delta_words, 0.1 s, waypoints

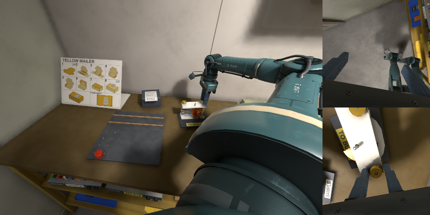R 234 385 579, 0 100 0, -4 0 100, 32. L -559 142 -150, 0 100 0, 67 0 74, 110. Base. Head -48 37. Camera 500, 0 60 80, 100 0 0

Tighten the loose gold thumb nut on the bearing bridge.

R up 1 away 1 ccw 31 close 1 B500500500 E502500
